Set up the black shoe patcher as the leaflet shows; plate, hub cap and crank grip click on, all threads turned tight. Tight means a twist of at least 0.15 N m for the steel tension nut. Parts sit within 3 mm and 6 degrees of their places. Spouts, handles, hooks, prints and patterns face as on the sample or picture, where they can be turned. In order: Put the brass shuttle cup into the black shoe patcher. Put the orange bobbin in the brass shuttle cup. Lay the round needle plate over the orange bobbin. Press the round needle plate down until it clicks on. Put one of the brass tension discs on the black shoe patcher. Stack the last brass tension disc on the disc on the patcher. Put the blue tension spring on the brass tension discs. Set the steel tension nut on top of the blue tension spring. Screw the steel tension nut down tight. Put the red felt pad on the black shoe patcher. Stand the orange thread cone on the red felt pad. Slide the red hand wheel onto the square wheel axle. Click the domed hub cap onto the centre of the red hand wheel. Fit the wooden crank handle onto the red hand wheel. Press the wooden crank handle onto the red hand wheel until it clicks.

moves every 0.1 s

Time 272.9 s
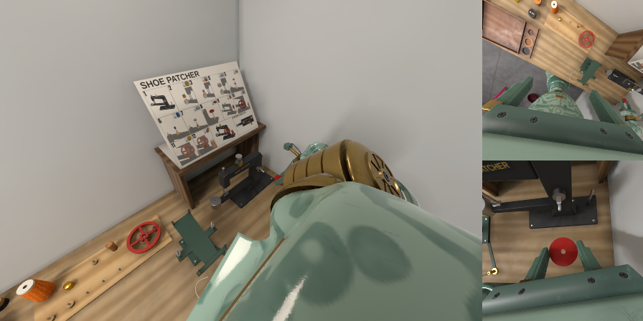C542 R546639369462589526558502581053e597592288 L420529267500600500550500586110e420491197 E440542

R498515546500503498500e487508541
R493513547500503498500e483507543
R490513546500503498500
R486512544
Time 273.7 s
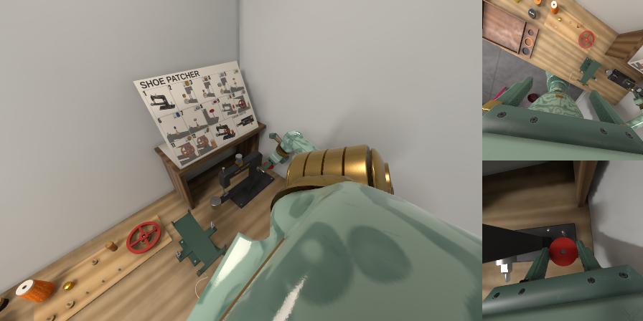C543 R538649402466590526562501578053e582594319 L421528267500600500550500586110e420491196 E440542

hold
hold
hold
hold
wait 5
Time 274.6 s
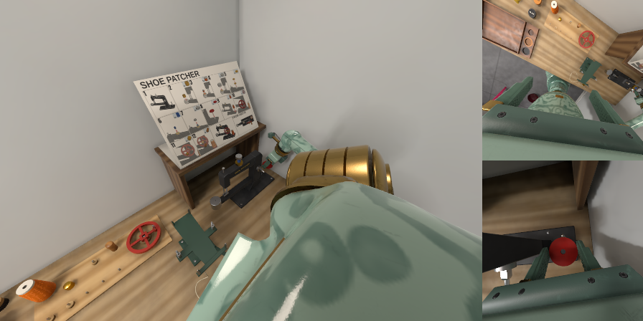C542 R538649403466590527563500578053e581595320 L421528267500600500550500586110e420491197 E440542

R496502504500499500500
R491504508
R490504509501499500500
R491503509501499500500
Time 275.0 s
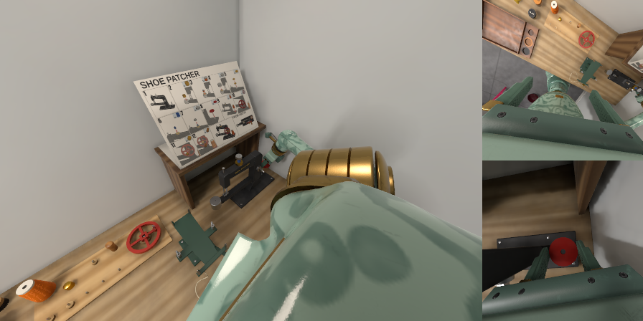C543 R534651406466590527562500579053e579595323 L421528267500600500550500586110e420491197 E440542

R492504508
R493506506500499500500
R496508503
R498510501
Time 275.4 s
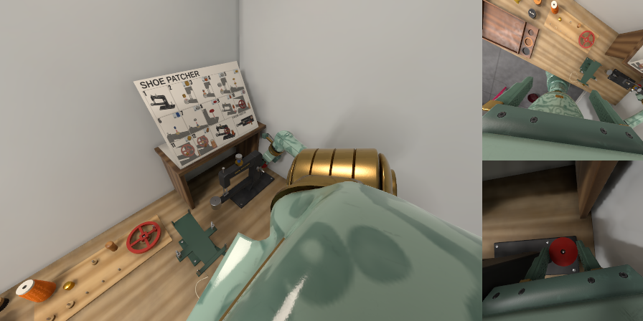C542 R532654409466590526561500579053e575595326 L421528267500600500550500586110e420491197 E440542

R500515499
R500521500
R500525500
R500526499
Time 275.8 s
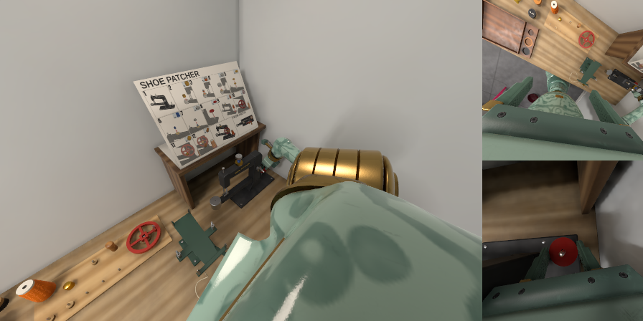C542 R532664409465590526561500580053e571598326 L421528267500600500550500586110e420491197 E440542

R500524500
R499522500
R499516499
R500510500
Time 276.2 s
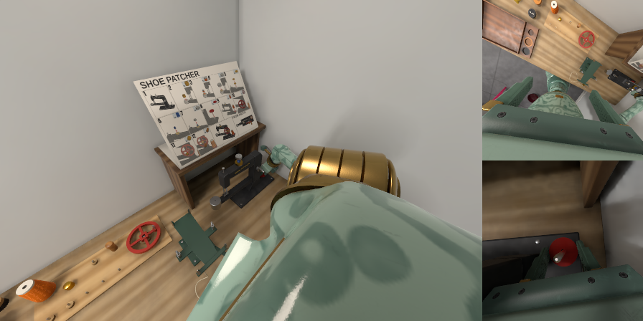C542 R532672409465590527561500579053e566601326 L421528267500600500550500586110e420491197 E440542

R500505500
hold
hold
hold
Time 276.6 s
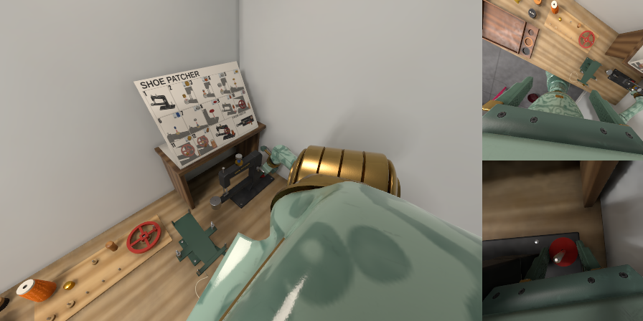C542 R532672409466590527561499579053e566601327 L421528267500600500550500586110e420491197 E440542

R500500500500500500500
hold
hold
hold
R500500500500500500510
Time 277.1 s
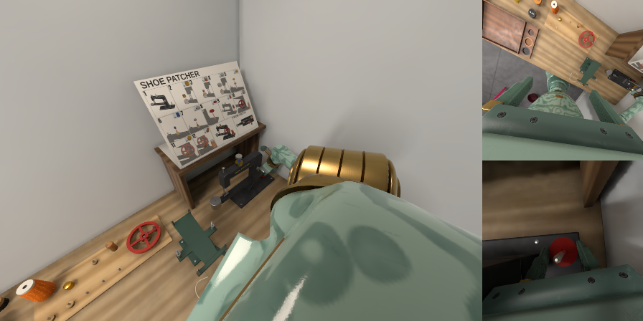C542 R532672409466590527561499579053e566601326 L421528267500600500550500586110e420491197 E440542

R500500500500500500509
hold
hold
hold
hold
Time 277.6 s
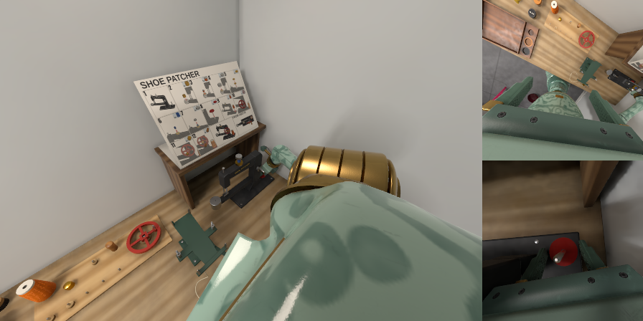C542 R532672409466590527561499579062e566601326 L421528267500600500550500586110e420491197 E440542

R506492494
R513483487
R521474479
R526468473
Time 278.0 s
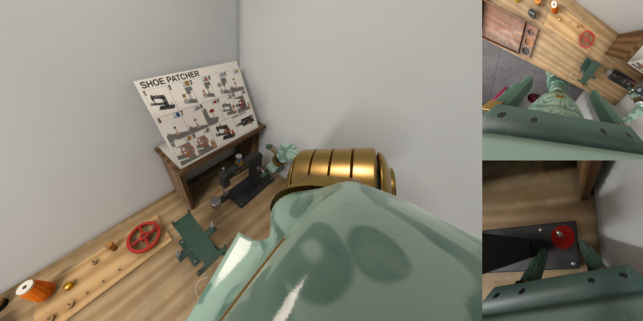C542 R539664402466590527561499579062e576599320 L421528267500600500550500586110e420491197 E440542

R523465468
R514464466500499501500
R498465464500497502500e524490471
R484467463500496502500
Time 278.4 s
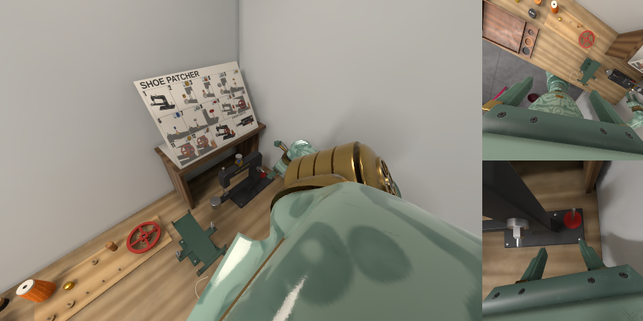C542 R541649387464589527559499581062e590594307 L420529267500600500550500586110e420491197 E440542

R476470462500496502500
R474471462501496502500
R473470462501496502500
R473470463500496502500e508494488
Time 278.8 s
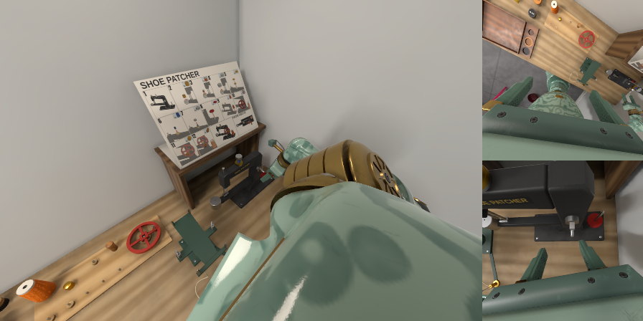C542 R530636370461588527555499584062e596590299 L420529267500600500550500586110e420491197 E440542

R474472464500496502500
R475474466500496502500
R481480474500497502500
R488486483500498502500
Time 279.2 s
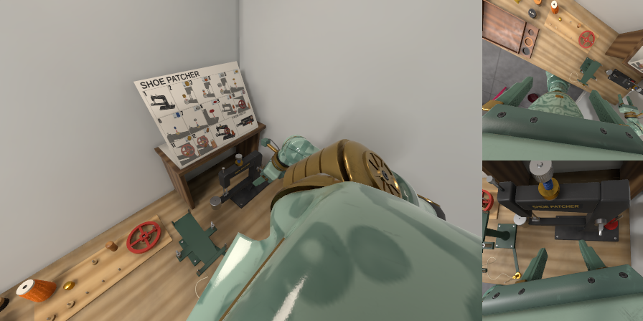C542 R521626357458587526551500586062e599587296 L421529267500600500550500586110e420491197 E440542

R494493491
hold
R499500500
hold
